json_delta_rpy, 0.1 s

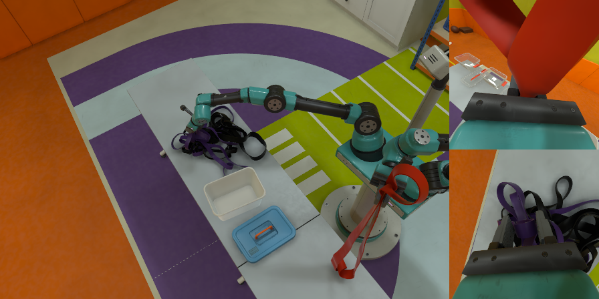R 724 -796 166, 26 -47 -84, -88 -47 -1, 42. L 561 226 761, 90 44 -4, 44 -90 0, 11. Camera 1119 397 1805, -24 -49 -84, -82 57 -10

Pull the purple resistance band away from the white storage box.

{"right": {"position": {"x": -0.8, "y": 2.1, "z": 9.5}}, "left": {"grip": 0.07}}
